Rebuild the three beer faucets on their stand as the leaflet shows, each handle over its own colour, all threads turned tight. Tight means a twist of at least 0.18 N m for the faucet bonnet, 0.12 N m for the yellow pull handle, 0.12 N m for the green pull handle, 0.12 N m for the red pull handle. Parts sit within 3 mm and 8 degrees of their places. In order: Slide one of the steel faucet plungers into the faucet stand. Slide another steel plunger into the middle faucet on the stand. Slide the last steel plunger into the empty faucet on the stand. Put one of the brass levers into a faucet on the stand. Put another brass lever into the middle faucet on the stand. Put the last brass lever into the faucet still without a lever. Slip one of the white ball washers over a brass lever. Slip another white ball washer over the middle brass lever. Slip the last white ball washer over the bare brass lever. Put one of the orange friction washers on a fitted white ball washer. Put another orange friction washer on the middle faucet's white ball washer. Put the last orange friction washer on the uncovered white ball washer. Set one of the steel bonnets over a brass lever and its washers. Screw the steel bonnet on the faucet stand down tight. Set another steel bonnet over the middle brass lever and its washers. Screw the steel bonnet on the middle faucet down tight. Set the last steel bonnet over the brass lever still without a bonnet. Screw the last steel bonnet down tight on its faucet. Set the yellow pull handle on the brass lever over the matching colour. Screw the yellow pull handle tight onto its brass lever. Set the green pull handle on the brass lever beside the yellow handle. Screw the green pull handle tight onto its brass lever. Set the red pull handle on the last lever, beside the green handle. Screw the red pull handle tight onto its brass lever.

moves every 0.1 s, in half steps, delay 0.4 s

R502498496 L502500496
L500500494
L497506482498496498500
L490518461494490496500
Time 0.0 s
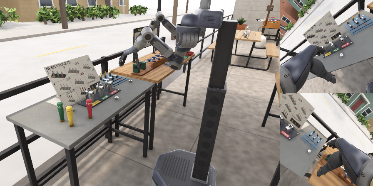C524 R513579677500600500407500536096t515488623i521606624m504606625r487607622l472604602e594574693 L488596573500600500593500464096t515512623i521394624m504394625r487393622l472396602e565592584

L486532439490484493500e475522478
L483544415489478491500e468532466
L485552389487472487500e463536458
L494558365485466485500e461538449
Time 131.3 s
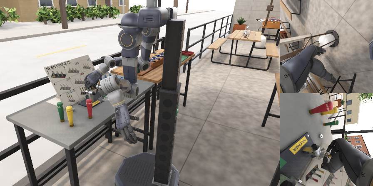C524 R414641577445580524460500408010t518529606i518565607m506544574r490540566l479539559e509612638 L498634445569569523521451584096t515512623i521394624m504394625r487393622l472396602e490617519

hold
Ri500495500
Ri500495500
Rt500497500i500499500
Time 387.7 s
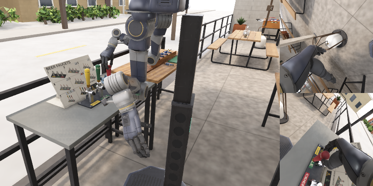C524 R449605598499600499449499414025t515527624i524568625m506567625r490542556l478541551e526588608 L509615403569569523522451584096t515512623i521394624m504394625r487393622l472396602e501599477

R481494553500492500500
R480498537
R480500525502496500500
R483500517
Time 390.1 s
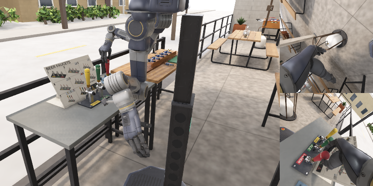C524 R441605624500600500459500409025t515527624i524568625m506567625r490542556l478541551e516575622 L509615403569569523522451584096t515512623i521394624m504394625r487393622l472396602e501599477

hold
hold
hold
R504498498500514500500t504530489i497484495m500486495r500501499e514504499
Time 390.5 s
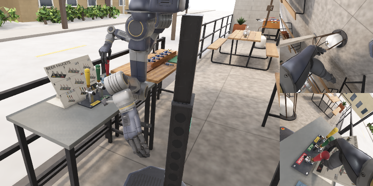C524 R441606624500600500459500409025t515527624i524568625m506567625r490542556l478541551e516576622 L509615403569569523522451584096t515512623i521394624m504394625r487393622l472396602e501599477

R506500498500530500500t505531488m500486494
R506500498500548500500
R502498498500566500500
R502498496500584500500t504530489i499485495m499487495
R502498496500594500500
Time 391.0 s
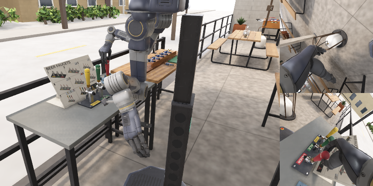C524 R442607624500600500453500412025t515526624i523567625m507567625r490543556l478541551e519577621 L509615403569569523522451584096t515512623i521394624m504394625r487393622l472396602e500598477

R502500496500598500500t504528490i498486496m499488496
R502500496500600500500
R502498496500600500500t504526491i498487496m500489496
R500500496500600500500t504525491e503522448
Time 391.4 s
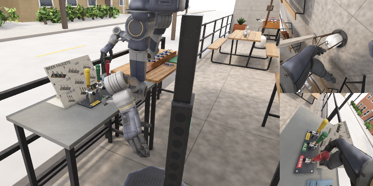C524 R442607625500600500414500449025t515527624i524567625m506567625r490543556l478541551e527587610 L509615403569569523522451584096t515512623i521394624m504394625r487393622l472396602e500598477

R500500498502600500500i499487496m500489496
R502498498502592500500
R500498498500558500500
hold
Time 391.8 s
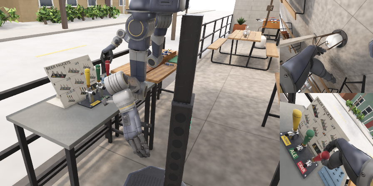C524 R442607624500600499403500522025t515527624i523567625m506567625r490543556l478541551e530594595 L509615403569569523522451584096t515512623i521394624m504394625r487393622l472396602e501598477

hold
R502498498502500500500
hold
R500498498
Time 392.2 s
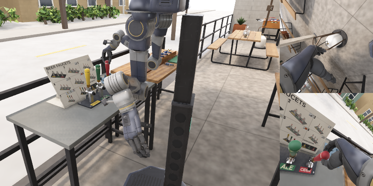C524 R442607624499600499428500569025t515526624i524567625m506567625r490543556l478541551e527595593 L509615403569569523522451584096t515512623i521394624m504394625r487393622l472396602e501599477

Rt503519494i498490497m500492497
Rt501507498i499497499m500497499
Rt500499500i500501500m500501500
Rt500498500i500502500m500502500
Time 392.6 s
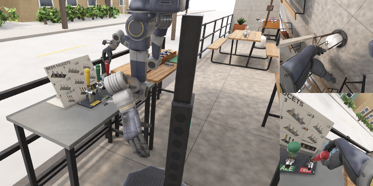C524 R442607624499600500428499569025t515526624i524567625m506567625r490543556l478541551e527595593 L509615403569569523522451584096t515512623i521394624m504394625r487393622l472396602e501599477

Rt500498500i500503500m500503500
Rt501497500i500504500m500504500
Rt501489500i500511500m500510500r500498504l500500503
Rt500491500i500508500r500499504l500499503
Rr500498507l501498506
Rt500499500
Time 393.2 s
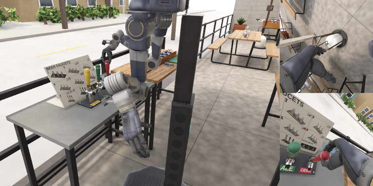C524 R442607624499600500428499569032t514523624i523570625m506570625r490543556l478541551e527595593 L509615403569569523522451584096t515512623i521394624m504394625r487393622l472396602e501599477

R498498500r500500504l500500503
R478494501r500500502l500500502
R460492501r500500502
R461494510500492500500
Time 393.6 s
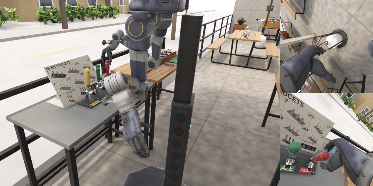C524 R442607624499600500428499569050t515514624i523579625m506579625r490541562l479540556e527595593 L509615403569569523522451584096t515512623i521394624m504394625r487393622l472396602e501599477

R471498518500482500500r500500501l501500501
R481498523500480500500r500500501
R490498527500480500500t498505500
R500500528500478502500t495506500e509492519
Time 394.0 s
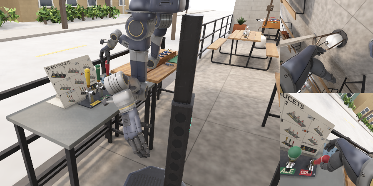C524 R436606624500600500427500569050t515513624i523579625m506579625r490540565l478539559e522593598 L509615403569569523522451584096t515512623i521394624m504394625r487393622l472396602e501599477

R512500527500478502500t492505500
R525502524502478500500t489502500
R533502512500478500500t488496500
R534502496500478500500t490490500
